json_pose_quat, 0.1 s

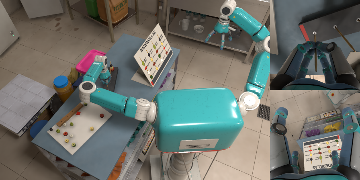R 439 -204 435, 0 0 -100, 0 100 0, 126, tips 0 -73 123, 72 0 123, 0 72 123, -72 0 123. L 436 519 115, 1 -2 -100, 94 34 0, 1, tips 0 8 123, 6 0 125, 0 -7 124, -8 0 124. Base. Camera -608 288 1313, 62 2 -78, -3 -100 -5
{"right": {"position": [0.439, -0.204, 0.435], "rotation": [0.001, 0.000, -1.000, -0.001], "gripper": 0.126, "thumb": [0.000, -0.073, 0.123], "index": [0.072, 0.000, 0.123], "middle": [0.000, 0.072, 0.123], "ring": [-0.072, 0.000, 0.123]}, "left": {"position": [0.436, 0.519, 0.115], "rotation": [0.007, 0.573, 0.819, -0.005], "gripper": 0.001, "thumb": [0.000, 0.008, 0.123], "index": [0.006, 0.000, 0.125], "middle": [0.000, -0.007, 0.124], "ring": [-0.008, 0.000, 0.124]}, "base": [0.000, 0.000, 0.000]}

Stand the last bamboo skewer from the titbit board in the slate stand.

{"left": {"position": [0.436, 0.519, 0.111], "gripper": 0.000, "thumb": [0.000, 0.006, 0.123], "index": [0.002, 0.000, 0.122], "middle": [0.000, -0.003, 0.122], "ring": [-0.004, 0.000, 0.122]}}
